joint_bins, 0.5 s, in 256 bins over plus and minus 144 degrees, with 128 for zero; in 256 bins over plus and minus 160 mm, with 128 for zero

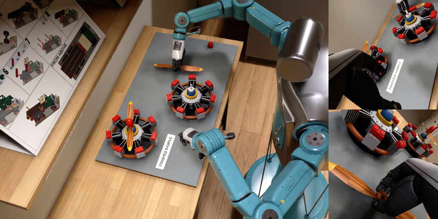R joints 100 61 -95 74 125 -66 -70, 561 -353 48, 0 0 -100, 29 96 0, 18, tips 16 31 124, 21 62 125, 4 66 126. L joints 89 54 -48 112 91 -85 4, 496 201 215, 0 1 -100, -62 78 1, 63, tips 15 -8 124, 21 -86 125, 4 -86 126. Torso joints 212. Base. Camera 491 908 1427, 8 -59 -81, -100 -3 -7

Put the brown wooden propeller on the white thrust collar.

141 138 127 159 105 135 183 6 128 131 127 128 126 127 128 126 127 128 128 128 128 128 128 128 167 128 128 128 128 128 128 128 128 128 128 128 128 128
